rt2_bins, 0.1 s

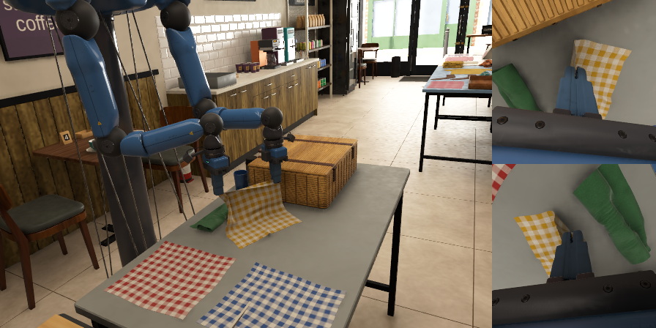R 382 -49 948, 1 -1 -100, -86 51 -1, 2. L 498 149 929, 1 0 -100, 87 -50 1, 2. Base. Camera 1058 -974 1451, -49 80 -34, 87 49 -7

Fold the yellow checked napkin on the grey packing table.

0 128 128 128 129 128 128 255 128 128 128 128 128 128 241 128 128 128
